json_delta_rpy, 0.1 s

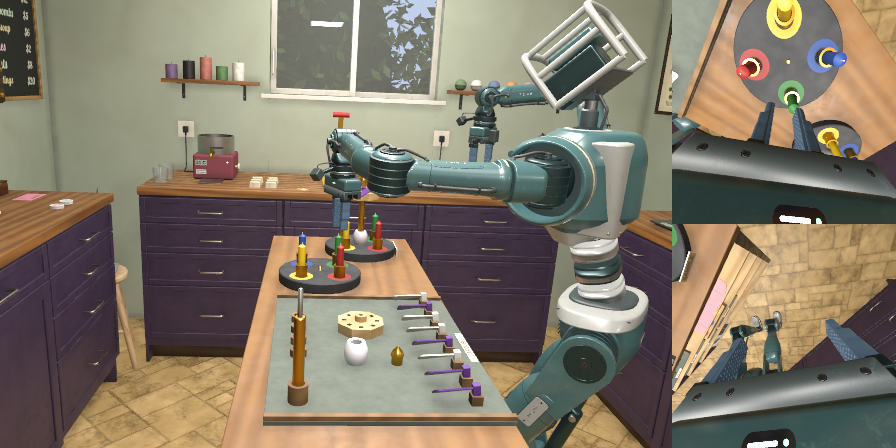R 383 -291 1139, 0 0 -100, 0 -100 0, 110. L 532 241 1023, 1 1 -100, 89 -45 0, 27. Base. Camera -249 1377 1368, 56 -80 -24, -81 -58 4

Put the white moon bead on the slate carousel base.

{"left": {"position": {"x": -14.7, "y": 17.8, "z": -0.6}, "rotation": {"roll": 0.0, "pitch": 0.2, "yaw": 0.3}, "grip": 0.55}}
